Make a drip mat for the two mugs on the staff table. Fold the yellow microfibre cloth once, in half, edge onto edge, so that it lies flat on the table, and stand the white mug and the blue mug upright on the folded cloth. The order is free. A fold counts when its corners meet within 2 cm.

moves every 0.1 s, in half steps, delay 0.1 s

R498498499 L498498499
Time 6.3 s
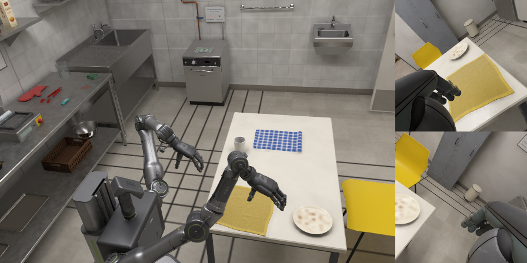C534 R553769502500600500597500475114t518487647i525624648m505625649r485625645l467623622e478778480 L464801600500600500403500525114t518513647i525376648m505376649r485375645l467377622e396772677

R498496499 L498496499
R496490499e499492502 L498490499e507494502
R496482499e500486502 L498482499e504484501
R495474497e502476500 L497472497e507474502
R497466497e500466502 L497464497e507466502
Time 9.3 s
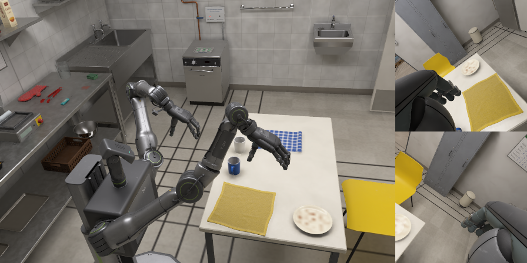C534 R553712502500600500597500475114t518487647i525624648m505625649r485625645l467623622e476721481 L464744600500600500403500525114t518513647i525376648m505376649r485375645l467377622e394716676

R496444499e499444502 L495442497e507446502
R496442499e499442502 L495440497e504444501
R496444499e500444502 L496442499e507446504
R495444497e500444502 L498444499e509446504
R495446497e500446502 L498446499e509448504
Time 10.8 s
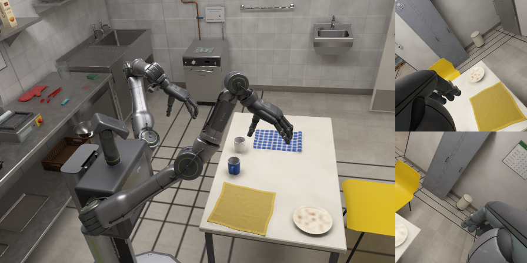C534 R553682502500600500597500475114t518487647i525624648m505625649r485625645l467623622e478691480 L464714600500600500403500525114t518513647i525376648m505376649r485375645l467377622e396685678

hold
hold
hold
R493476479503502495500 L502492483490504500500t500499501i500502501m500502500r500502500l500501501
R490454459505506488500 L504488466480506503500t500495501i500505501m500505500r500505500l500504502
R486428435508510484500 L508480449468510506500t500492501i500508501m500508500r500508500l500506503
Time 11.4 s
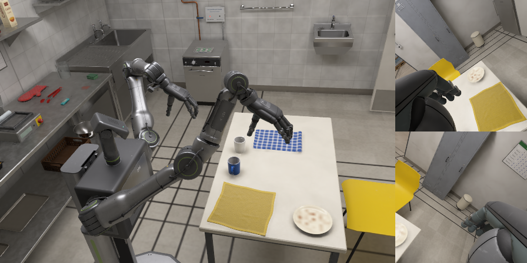C534 R553681502500600500597500475114t518487647i525624648m505625649r485625645l467623622e478691480 L464714600500600499403500525114t518512647i525377649m505376649r485375645l467377623e396685678

R484414419510510481500 L509474436461512508500t500490501i500509500m500510500r500510500l500507503
R482404412509512479500 L508466432455512509500t500490500i500509499m500511500r500510500
R480402410511512479500 L508462432453512510500t500490500i500509500m500511500r500510500l500504502
R479406415511512479500 L507458436453510511500t500490500i500510500m500510500r500510500l500505503
R478412419509510479500 L506456441453510511500t500489500i500511500m500510500r500511500l500508503
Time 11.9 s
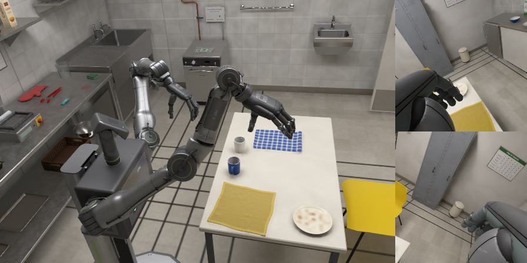C534 R551665486513599506594489468114t518487647i525624648m505625649r485625645l467623622e474683470 L466708586494596472405503532088t518497648i525391649m505391649r485390645l467386627e405687681

R478426429508508482500 L507450443452510514500t500489500i500511500m500510500r500511500l501508503
R480444443507508486500 L506446447452510514500t500490500i500510500m500511500r500511500l500507501
R488466466 L507444451452510516500t500491500i500510500m500511500r500510500l499507499
L506442455455510517500t500491500i500511500m500511500r500510500l499508499
L507438461453508520500t500491500i500505500m500505500r500505500l500509499
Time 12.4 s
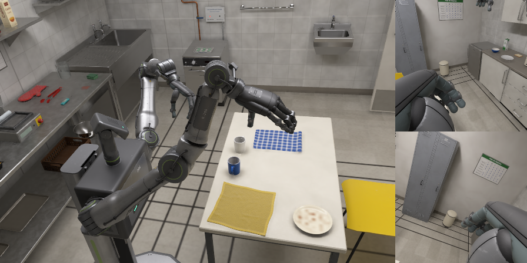C534 R549650473525596511590481461114t518487647i525624648m505625649r485625645l467623622e469676462 L468698574482580443408506538055t518481648i525409649m505408649r485408645l468400631e418692685

L506436466455508519500t500497500i500505500m500505500r500505500l500509500
L507434469453508520500t500497500r500504500l500506500
L510434473455506519500m500501500r500503500l500505500
L511432479456506521500t500490498i500505499m500502499
L514432482456506523500t500498500i500501500m500501500
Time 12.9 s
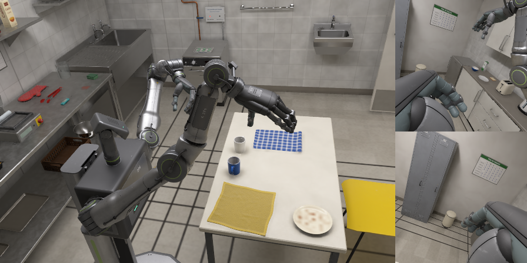C534 R549650473525596511590481461114t518487647i525624648m505625649r485625645l467623622e469675462 L469684566468555423409506542039t518474648i525417649m505416649r485417645l467412630e428698687

L516430488456508523500i500499500
R493498498 L518430491457508525500
L522432497457506525500i500499500e520508499
L523434501459506525500e501494496
L526440506461504524500e486484493
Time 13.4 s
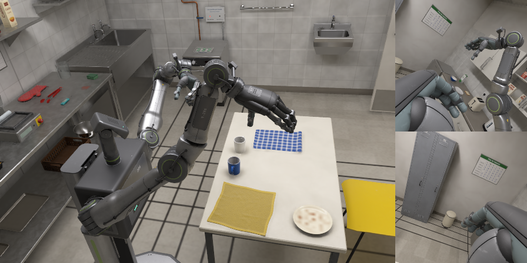C534 R549649473525596511590481461114t518487647i525624648m505625649r485625645l467623622e470675461 L473668564457522413411504545036t518471648i525417649m505417649r485417645l467414630e436701687

L525442508464504523500e484480492
L525448510466504523500e485478491
L528450514468504522500e487474489
L530452515467506525500
L536452520465506525500
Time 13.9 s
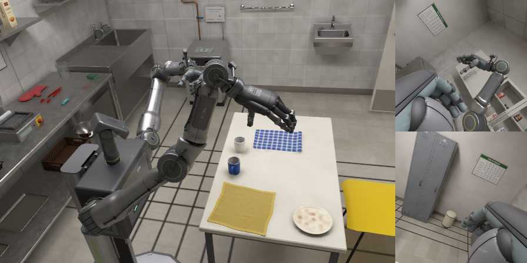C534 R548649473525596511590481461114t518487647i525624648m505625649r485625645l467623622e469675462 L479656566453492412412502547036t518471648i525417649m505417649r485417645l467414630e432697685

L539450523464506528500
L544450528464506529500
L547452534464504529500
L536464528473504523500
L519478518483502514500
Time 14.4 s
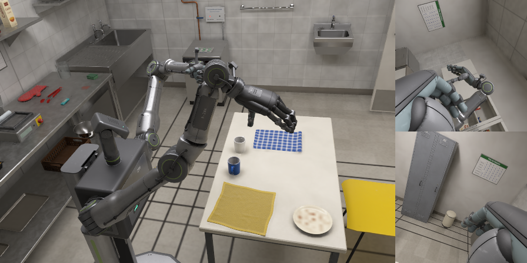C534 R549650473525596511590481461114t518487647i525624648m505625649r485625645l467623622e469675462 L488645571453462420414497552036t518471648i525417649m505417649r485417645l467414630e429690682

hold
hold
hold
hold
hold
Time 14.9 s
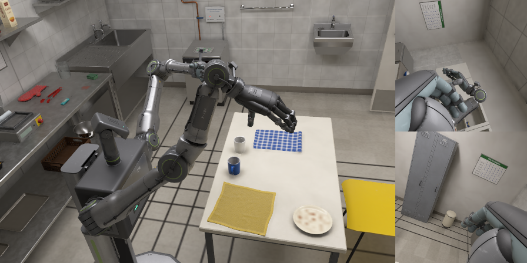C534 R548650473525596511590481461114t518487647i525624648m505625649r485625645l467623622e469675462 L491642574455453424415496553036t518471648i525417649m505417649r485417645l467414630e430689682

hold
R493498496 L491498498
hold
R491498496
hold
L494498499
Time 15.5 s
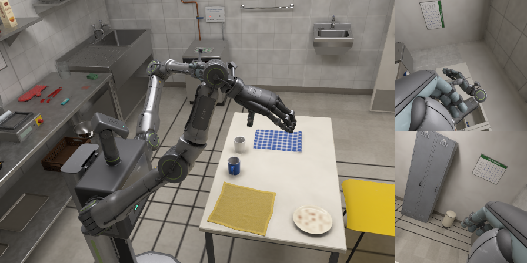C534 R548649473525596511590481461114t518487647i525624648m505625649r485625645l467623622e469675461 L490642574455453424415496553036t518471648i525417649m505417649r485417645l467414630e430690682

hold
L494498499
hold
R495498497
L498500499499500502500
L500502502499500504500
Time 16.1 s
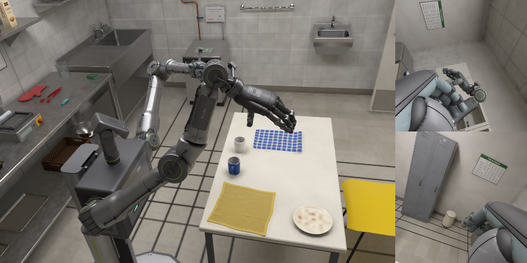C534 R548650473525596511590481461114t518487647i525624648m505625649r485625645l467623622e469676461 L490641574455453424415495553036t518471648i525417649m505417649r485417645l467414630e430690682

L503502503498502507500
L506504507496504509500
L508506508495506512500
L510508508495506514500
L513510509494506518500
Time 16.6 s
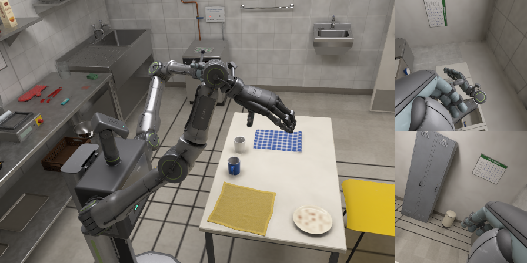C534 R548649473525596511590481461114t518487647i525624648m505625649r485625645l467623622e469675461 L492642575457448426417492555036t518471648i525417649m505417649r485417645l467414630e432692683

L517512510493508520500
L520514514491508523500
L522516515492510525500
L523518517490512527500
L527520516491512529500
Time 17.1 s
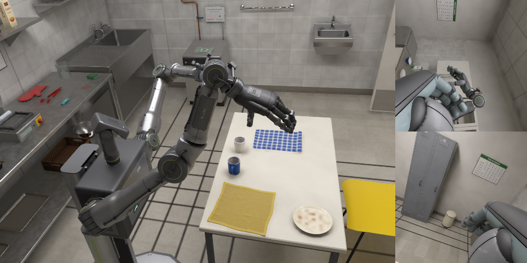C534 R548649473525596511590481461114t518487647i525624648m505625649r485625645l467623622e469676461 L497645578461438432422482560036t518471648i525417649m505417649r485417645l467414630e436698685

L529524518489514531500
L531526517488514534500e530542511
L531528517486516536500e534552512
L535532518487516538500e536558514
L538536520485518541500e536558512
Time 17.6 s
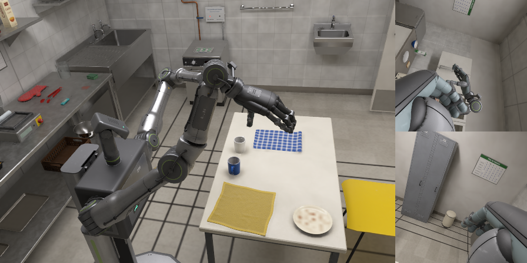C534 R548649472525596511590481461114t518487647i525624648m505625649r485625645l467623622e469676461 L505649582471424442435471570036t518471648i525417649m505417649r485417645l467414630e442706687

L540540519483520541500
L540544519484520543500
L539546517482522546500
L541550517483524547500
L539552515481526548500
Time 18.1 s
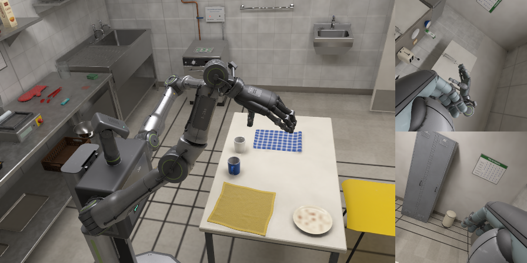C534 R548650473525596511590481461114t518487647i525624648m505625649r485625645l467623622e469675461 L516658587490411455456463582036t518471648i525417649m505417649r485417645l467414630e449718690

L543558514479526548500
L544562512477526551500
L542566510478528553500
L541568508478530553500
L538570505476532553500
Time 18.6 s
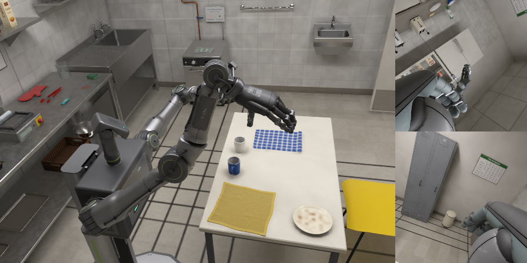C534 R548650473525596511590481461114t518487647i525624648m505625649r485625645l467623622e469676461 L527671590516406469487467593036t518471648i525417649m505417649r485417645l467414630e457735690

L537574501474534554500
L535576500473534556500
L534580498473536556500
L532580494473536556500
L531580492470536555500
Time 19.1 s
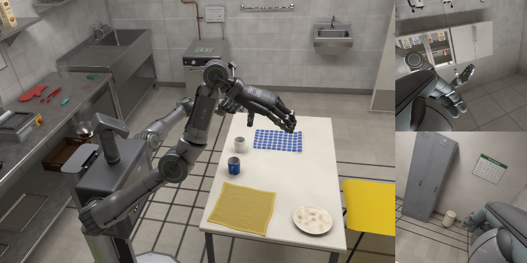C534 R548650473525596511590481461114t518487647i525624648m505625649r485625645l467623622e469676461 L538687591546414479520487597036t518471648i525417649m505417649r485417645l467414630e462755688

L530580488470536555500
L530578487468538555500
L527576485466538554500
L529574483464538554500
L528572479463536552500
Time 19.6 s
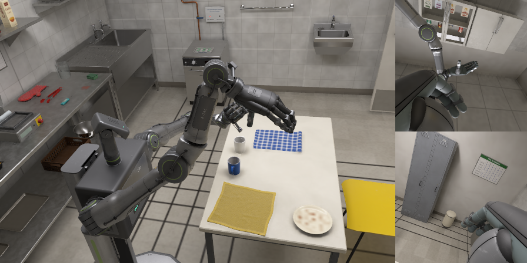C534 R548649473525596511590481461114t518487647i525624648m505625649r485625645l467623622e469675461 L547707589574435482545527585036t518471648i525417649m505417649r485417645l467414630e467782680

L529570476463536552500
L530566472463536552500
L532566470463538552500
L534566463462538555500
L535570458462538555500
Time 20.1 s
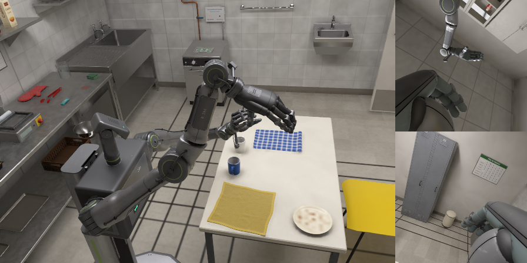C534 R548649473525596511590481461114t518487647i525624648m505625649r485625645l467623622e469675461 L554722584587457475548561563036t518471648i525417649m505417649r485417645l467414630e469798670

L540574453463538559500
L543582448463538560500
L545590441464540564500
L545600433465542568500
L543610425466544572500
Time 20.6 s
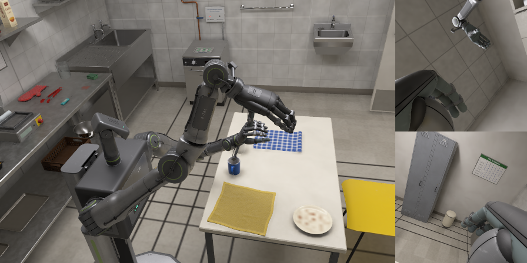C534 R548649473525596511590481461114t518487647i525624648m505625649r485625645l467623622e469675461 L565741573590487458527591530036t518471648i525417649m505417649r485417645l467414630e471815653

L539622416467548576500
L532630406468550578500
L522636396471552581500
L510638388476552580500
L497636386483550574500
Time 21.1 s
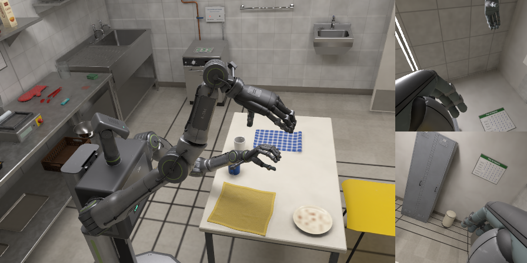C534 R548649473525596511590481461114t518487647i525624648m505625649r485625645l467623622e469675461 L572769554567518428479598505036t518471648i525417649m505417649r485417645l467414630e471829633

L486626386491548566500
L476614393501544555500
L469602400512540542500
L468594411522536532500
L467586424530532521500
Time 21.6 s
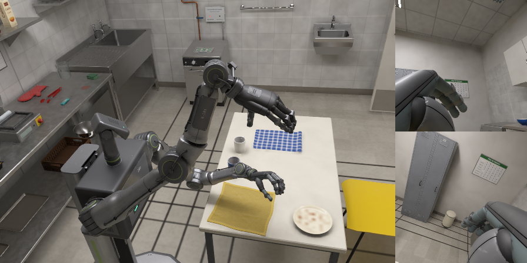C534 R548649473525596511590481461114t518487647i525624648m505625649r485625645l467623622e469675462 L567795530529536412443581514036t518471648i525417649m505417649r485417645l467414630e470836615

L470582435536530512500
L471578447540528505500
L475574459543526500500
L478572470546524495500
L481568482548522492500
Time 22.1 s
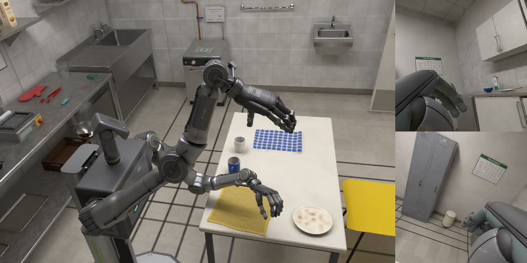C534 R548649473525596511590481461114t518487647i525624648m505625649r485625645l467623622e469675462 L560813518508559420443569545036t518471648i525417649m505417649r485417645l467414630e473836605

L485566489549522488500
L487560497547522489500
L491556504545522489500
L492552510545520489500
L492548516543520491500
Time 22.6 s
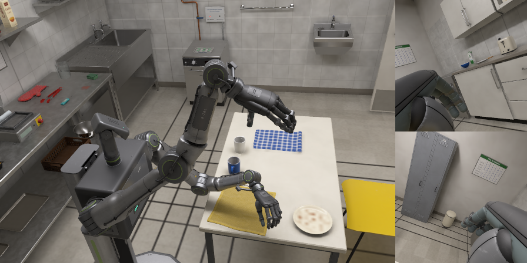C534 R548649472525596511590481461114t518487647i525624648m505625649r485625645l467623622e469675462 L557828517502582443457553574036t518471648i525417649m505417649r485417645l467414630e478833600

L492544518541518492500
L493538522537518493500
L494534524535516493500
L496528524533516494500
L496526524532516496500
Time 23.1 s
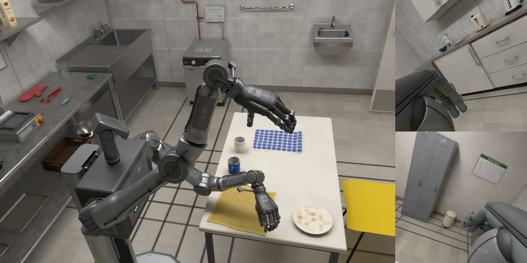C534 R548649473525596511590481461114t518487647i525624648m505625649r485625645l467623622e469675462 L556839524502595470471529591036t518471648i525417649m505417649r485417645l467414630e482830596

L494522524528514497500
L494518524526514498500
L495514522524512498500
L495512520522510499500
L495510520518510500500
